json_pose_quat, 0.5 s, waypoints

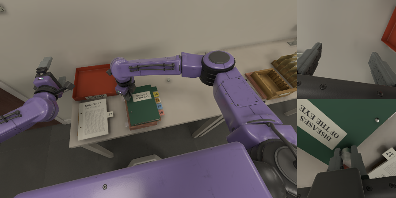R 485 16 92, 0 0 -100, -81 59 0, 20. L 573 292 261, 99 0 -15, -15 0 -99, 94. Base. Head -12 60. Camera 115 -14 684, 48 -10 -87, -21 -98 0
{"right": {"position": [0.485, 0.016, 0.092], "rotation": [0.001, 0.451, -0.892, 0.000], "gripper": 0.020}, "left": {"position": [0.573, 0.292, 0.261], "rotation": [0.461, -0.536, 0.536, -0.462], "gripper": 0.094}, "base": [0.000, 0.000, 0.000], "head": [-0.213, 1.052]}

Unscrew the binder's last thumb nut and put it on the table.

{"right": {"position": [0.507, -0.028, 0.105], "rotation": [0.001, 0.138, -0.990, 0.000], "gripper": 0.000}}
